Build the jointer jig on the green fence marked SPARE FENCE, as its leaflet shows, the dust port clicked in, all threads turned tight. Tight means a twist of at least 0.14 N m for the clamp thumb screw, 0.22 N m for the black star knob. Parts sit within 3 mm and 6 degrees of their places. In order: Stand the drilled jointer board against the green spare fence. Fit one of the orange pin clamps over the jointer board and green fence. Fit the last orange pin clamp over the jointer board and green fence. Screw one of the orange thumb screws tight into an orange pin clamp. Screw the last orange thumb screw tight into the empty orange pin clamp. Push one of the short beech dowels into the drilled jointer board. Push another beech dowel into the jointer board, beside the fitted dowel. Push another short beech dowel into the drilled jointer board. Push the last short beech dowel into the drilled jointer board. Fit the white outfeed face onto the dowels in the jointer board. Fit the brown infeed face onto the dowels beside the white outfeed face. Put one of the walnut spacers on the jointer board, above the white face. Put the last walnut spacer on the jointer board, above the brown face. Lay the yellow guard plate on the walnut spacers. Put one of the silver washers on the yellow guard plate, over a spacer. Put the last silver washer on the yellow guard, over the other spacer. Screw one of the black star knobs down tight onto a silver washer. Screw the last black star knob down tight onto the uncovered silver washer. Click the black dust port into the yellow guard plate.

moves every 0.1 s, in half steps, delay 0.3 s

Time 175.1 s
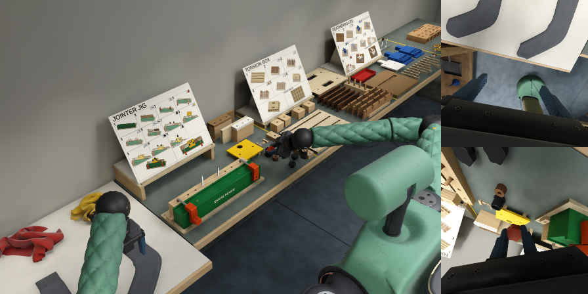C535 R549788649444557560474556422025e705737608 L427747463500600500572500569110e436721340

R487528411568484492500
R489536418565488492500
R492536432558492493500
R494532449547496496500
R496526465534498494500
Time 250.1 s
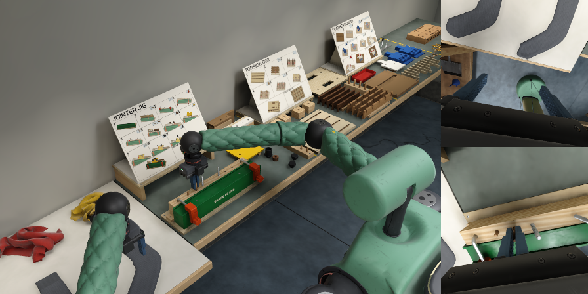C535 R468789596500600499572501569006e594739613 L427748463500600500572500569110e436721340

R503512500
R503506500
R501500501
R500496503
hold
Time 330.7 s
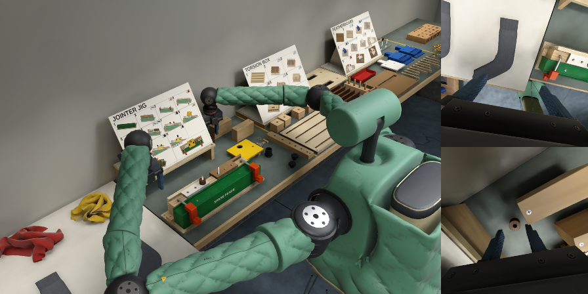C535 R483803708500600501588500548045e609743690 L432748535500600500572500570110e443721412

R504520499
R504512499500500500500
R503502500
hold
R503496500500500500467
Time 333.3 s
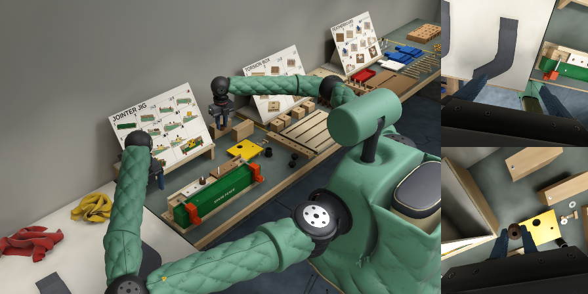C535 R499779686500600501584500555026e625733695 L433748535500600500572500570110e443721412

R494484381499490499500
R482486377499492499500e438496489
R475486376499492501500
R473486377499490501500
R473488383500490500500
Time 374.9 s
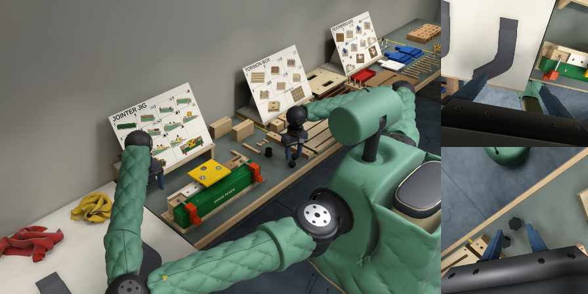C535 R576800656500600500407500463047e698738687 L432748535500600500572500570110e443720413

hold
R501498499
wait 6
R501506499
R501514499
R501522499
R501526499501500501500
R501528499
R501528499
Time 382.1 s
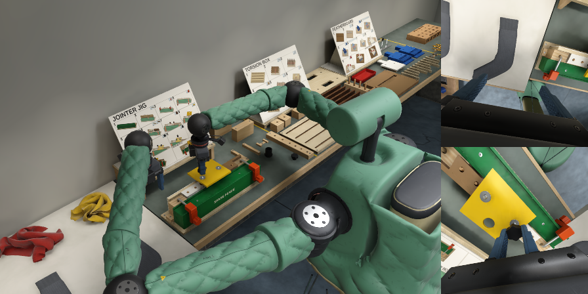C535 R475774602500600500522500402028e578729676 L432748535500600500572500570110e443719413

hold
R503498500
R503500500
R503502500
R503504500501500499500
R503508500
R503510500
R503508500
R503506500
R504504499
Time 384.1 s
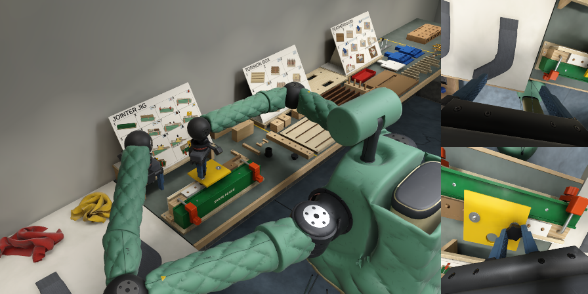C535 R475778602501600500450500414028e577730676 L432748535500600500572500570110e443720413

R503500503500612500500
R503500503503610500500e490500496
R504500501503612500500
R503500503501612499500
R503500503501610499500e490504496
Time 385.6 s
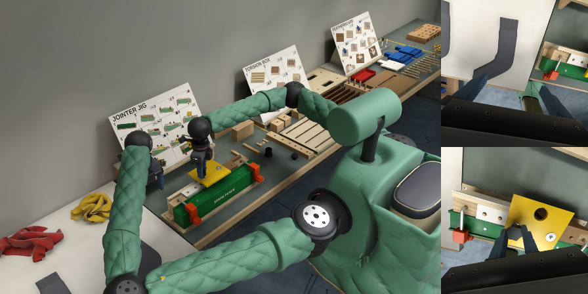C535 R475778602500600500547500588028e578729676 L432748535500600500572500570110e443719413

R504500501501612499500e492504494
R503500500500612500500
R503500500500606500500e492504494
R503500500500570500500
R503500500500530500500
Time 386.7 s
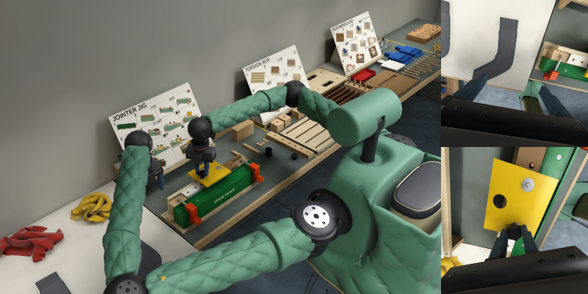C535 R475778602500600500595500470028e578728676 L432748535500600500572500570110e443720413

R503496500500496500500
R503496500500462500500
R503496500500418500500e493504496
R503498500500394500500
R503496500500390500500
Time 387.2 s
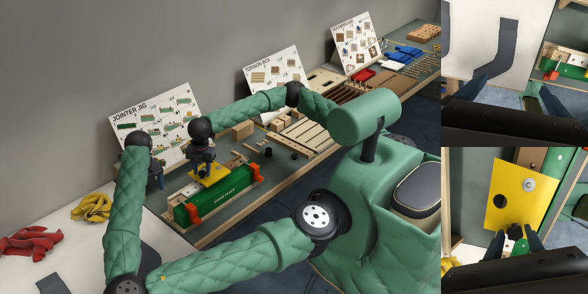C535 R475778603500600500597500474042e578729676 L432748535500600500572500570110e443720413

R504498499499392499500e490510496
R503496500499390499500
R503496500500390500500e490506496
R503498500499392501500
R503496500499390501500e493506496
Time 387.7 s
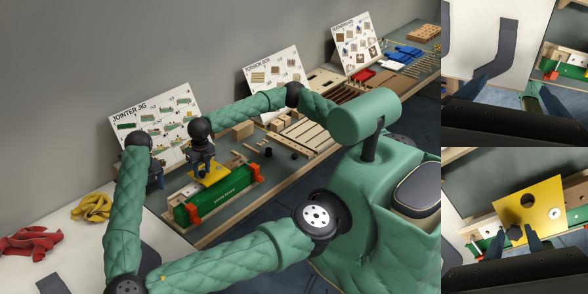C535 R475778603501600500567499574042e577729676 L432748535500600500572500570110e443719413

R503498500500392500500
R504496499500390500500
R504498499500390500500e490504496
R503496500500392500500
R503496500500390500500
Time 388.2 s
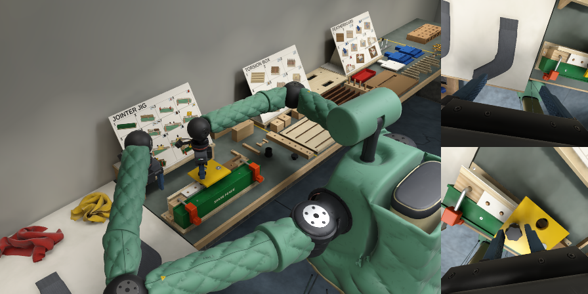C535 R475778603501600500481500598042e578730676 L432748535500600500572500570110e443719413

R503498500500390500500e493508496
R503498500499390501500
R503496500499390501500e493502496
R503496500500392500500
R503496500500392500500
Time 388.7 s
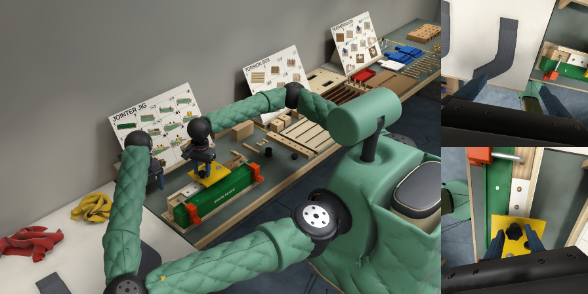C535 R475778603501600500403501523042e577730676 L432748535500600500572500570110e443720413

R503498500500392500500e493506496
R503496500500392500500
R503496500500390500500
R504498499500390500500e493506496
R503498500499388501500
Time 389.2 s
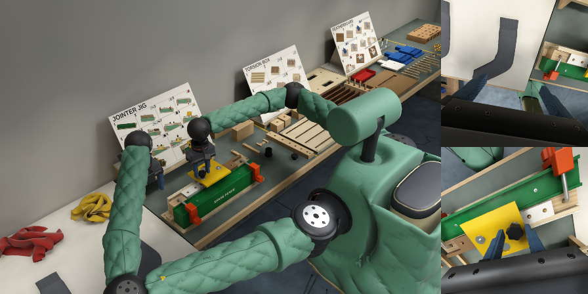C535 R475778603501600501430501428042e577730676 L432748535500600500572500570110e443719413

R503496500497390500500
R503498500499418499500e493506496
R503496500500464500472
hold
hold
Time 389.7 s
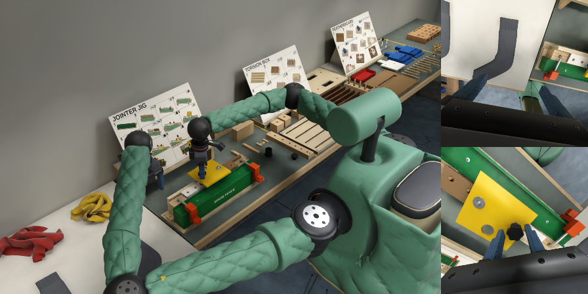C535 R475778603501600500518500402042e577730676 L432748535500600500572500570110e443720413

hold
hold
R501498501500528500500
R503498500500574500500
R503498500501602501500e493504496
R501498501501608501500
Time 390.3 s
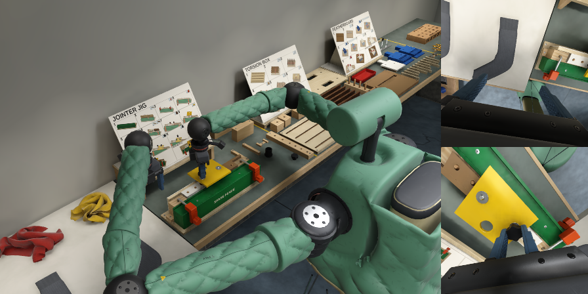C535 R475778602501600500520500402028e577730676 L432748535500600500572500570110e443719413

R501498501500610500500e493504496
R503498503500610500500
R503498503503610500500
R503498503503612500500e490498496
R503498503503612500500
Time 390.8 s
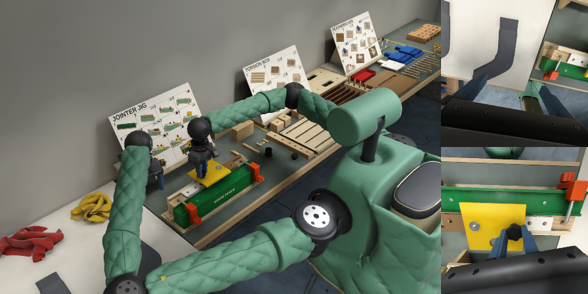C535 R475778602501600500432500427028e577730676 L432748535500600500572500570110e443719413

R503498503501612499500
R503498503501612499500e493506496
R503498503501610499500
R504498501501612499500e490498496
R504498501501612499500
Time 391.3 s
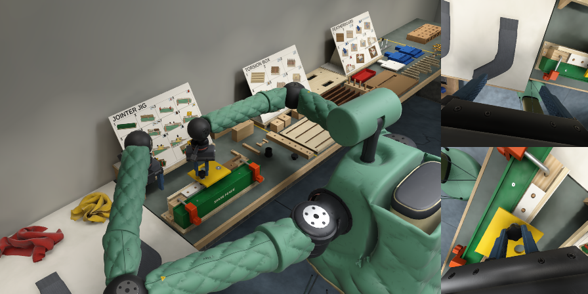C535 R475778602501600499402501522028e578730676 L432748535500600500572500570110e443720413

R504498501501610499500
R504498501501612499500
R504498501501610499500e490500496
R504498501500610497500
R504498501500608497500
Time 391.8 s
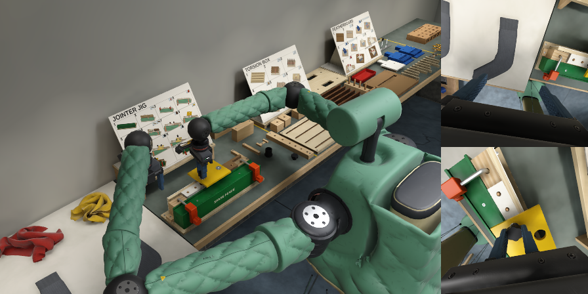C535 R475778602500600500470500595028e578730676 L432748535500600500572500570110e443720413

R504498501500610497500e490502496
R504498501500612497500
R504498501500610497500
R504498501500608500500e490506496
R503498500500608500500
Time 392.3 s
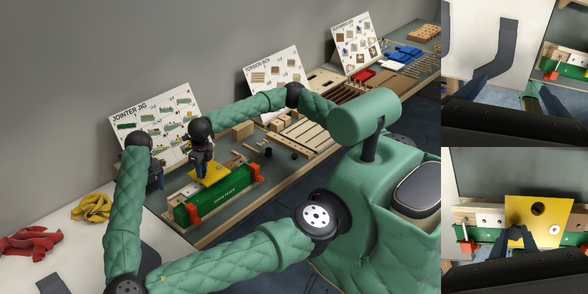C535 R475778602500600500567500574028e578729677 L432748535500600500572500570110e443719413

R503498500499610499500e490502496
R503498500500590500500 Le494510508
R503498500500546500500
hold
hold
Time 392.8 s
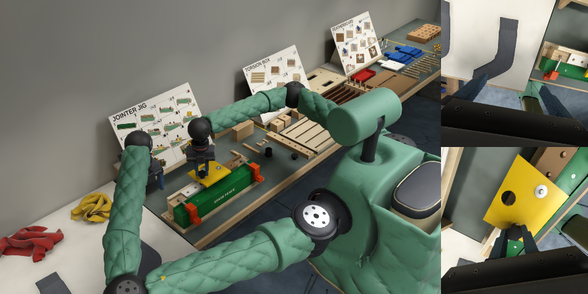C535 R475778602500600500598500482028e578729676 L432747535500600500572500570110e443720413

hold
R503498500500500500514
hold
hold
hold
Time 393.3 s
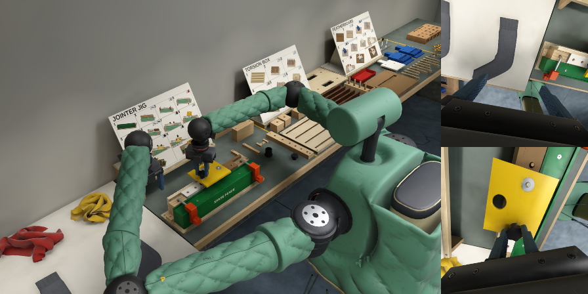C535 R475778602500600500595500470032e578729676 L432748535500600500572500570110e442721413

R503496500500478500500
R503496500500434500500
R504496499499402499500e492508497
R504498499499394499500
R503498500499390501500e492506497
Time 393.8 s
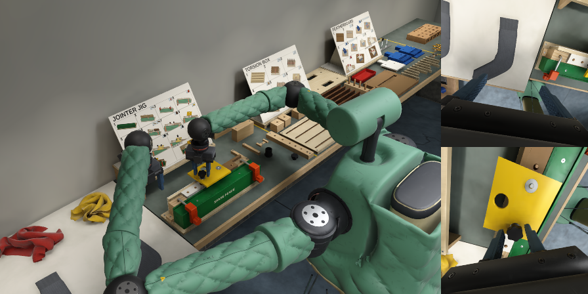C535 R475778603500600500600500492042e578729676 L432748535500600500572500570110e443721413

R503498500499390501500
R503496500500390500500
R503496500500390500500e489504494
R503496500500392500500
R503496500500390500500
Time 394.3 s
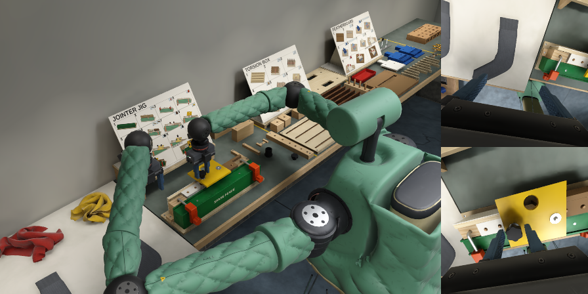C535 R475779603501600500558500582042e578730676 L432748535500600500572500570110e443721413

R503498500500388500500e490504496
R503496500499390501500
R503496500499392501500
R504498499500390500500e489504494
R503496500500388500500
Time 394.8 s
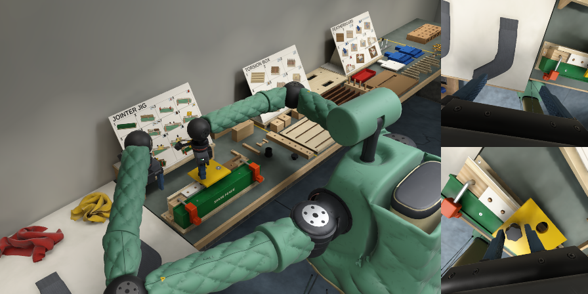C535 R475778603501600500460500591042e578729676 L432748535500600500572500570110e443721413

R503496500500390500500
R503498500500392500500
R503496500500392500500e493504496
R503496500500390500500
R503496500500390500500e493504496
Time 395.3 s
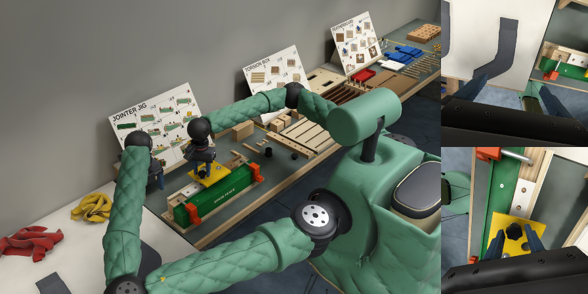C535 R475779603501600500401501511042e577731676 L432748535500600500572500570110e443721413

R504498499500392500500
R503496500499388501500e493502496
R503498500497392500500
R503498500500390500500
R503498500500388500500e493506496
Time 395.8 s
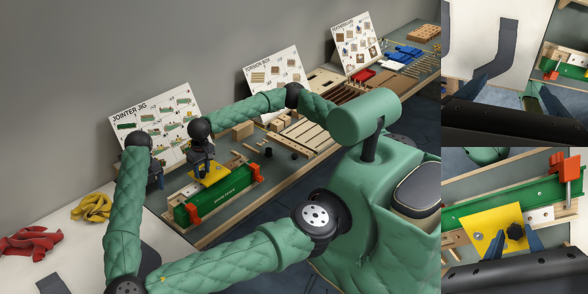C535 R475779603501600501440501420042e577730676 L432748535500600500572500570110e443721413

R501496499500404500500
R503496500500446500500
R504498499499482501472
hold
hold
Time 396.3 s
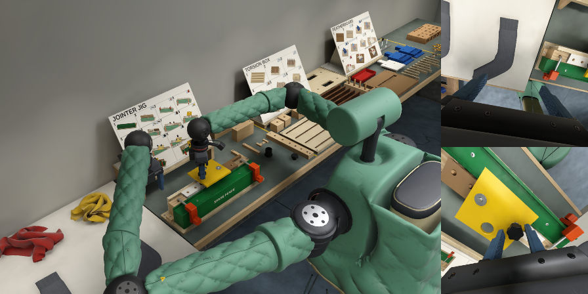C535 R475779603501600501522501402042e577730676 L432748535500600500572500570110e443721413

hold
R501496501500514500500
R501496501500556500500
R501496501500592500500e493502496
R501496501500608500500
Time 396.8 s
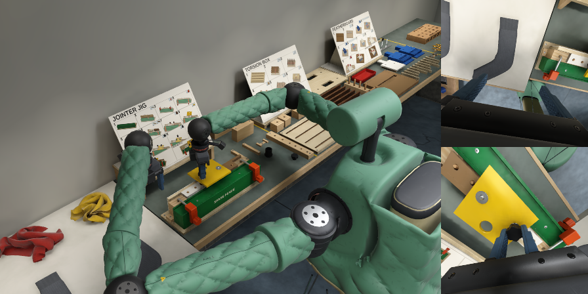C535 R475779602500600500518500402028e577731676 L432748535500600500572500570110e443721413

R501496501501612499500
R501496501501610499500e490498496
R501496501500612500500
R503496503501612499500
R503496503501612499500
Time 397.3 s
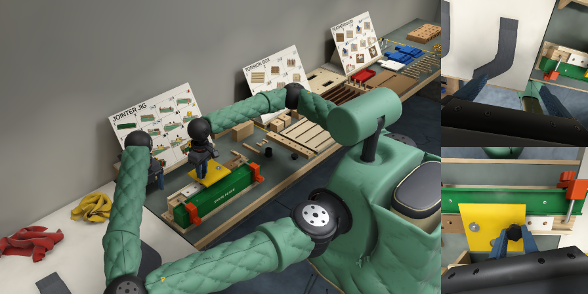C535 R475779602501600500431501428028e577730676 L432748535500600500572500570110e442721413

R503496503501612499500e493504496
R504496501501610499500
R504496501501610499500e493502496
R504496501501612499500
R504496501501612499500e490498496
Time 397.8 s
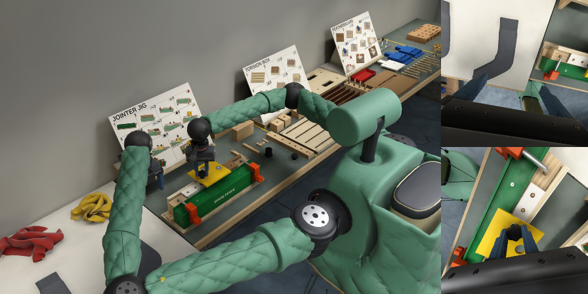C535 R475779602501600500401501514028e577731676 L432748535500600500572500570110e442721413

R504496501501610499500
R504496501501612499500
R504496501501612499500
R504496501501610499500e490498496
R504496501501612499500
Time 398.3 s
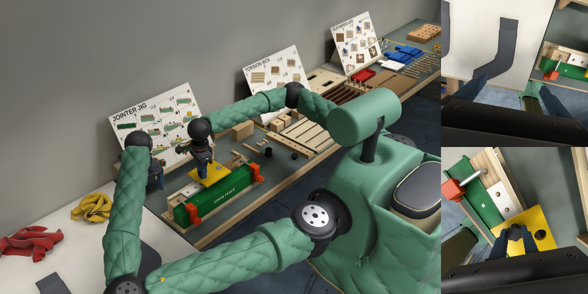C535 R475779602500600500472500596028e578730676 L432748535500600500572500570110e442721413

R504496501501612499500
R504496501501610499500e490502496
R504496501500608500500
R504496501500610500500
R504496501500612500500e490502496
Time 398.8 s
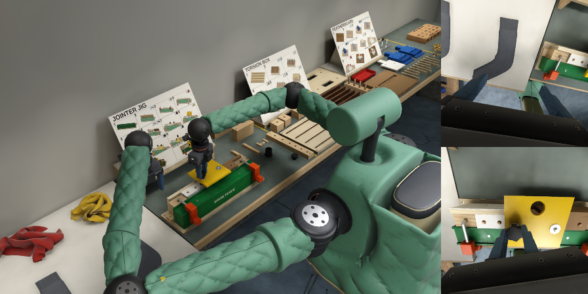C535 R475779602500600500568500573028e578730676 L432748535500600500572500570110e443721413

R503496500500610500500
R503496500500604500500
R503496500500564500500
hold
Re490500496
